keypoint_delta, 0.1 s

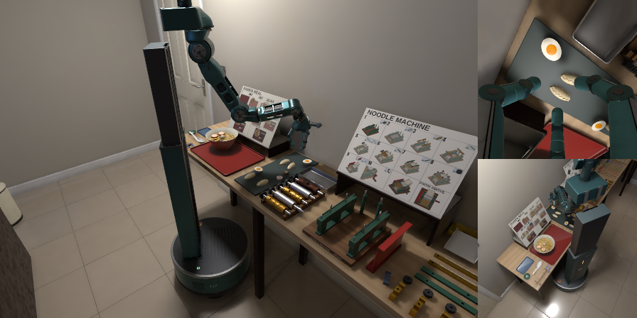R 301 696 1338, 0 100 0, -75 0 -66, 54, tips 0 -35 152, 31 18 153, -30 17 152. Base. Camera 836, -2 50 87, 100 5 0

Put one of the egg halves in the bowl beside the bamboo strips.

R500501500497500497504500503t500500500i499500500m500500500 B500500500
